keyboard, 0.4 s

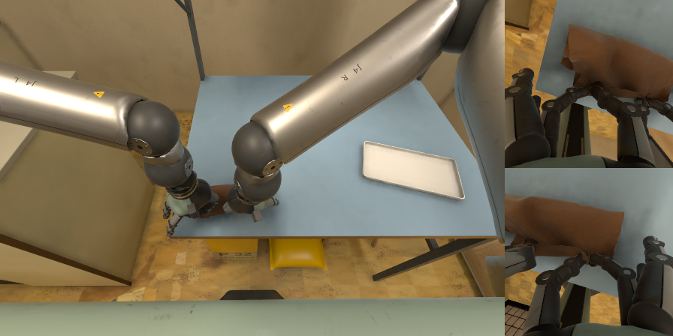R -23 539 259, -14 96 26, 93 3 38, 3, tips 0 -13 144, 23 85 142, 0 8 145, -23 85 142. L -130 538 241, 3 100 9, 93 -6 36, 0, tips 0 12 143, 23 -85 141, 0 -6 143, -23 -85 141. Base. Camera 575, 0 82 57, 100 0 0

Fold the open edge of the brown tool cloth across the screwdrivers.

R> d5 f3 s1 z24 thumb 0 -7 1 index 0 9 -7 middle 0 8 1 ring 0 7 -5 L> a3 f3 s2 z28 thumb 0 10 3 index 0 -9 -7 middle 0 -14 4 ring 0 -8 -7
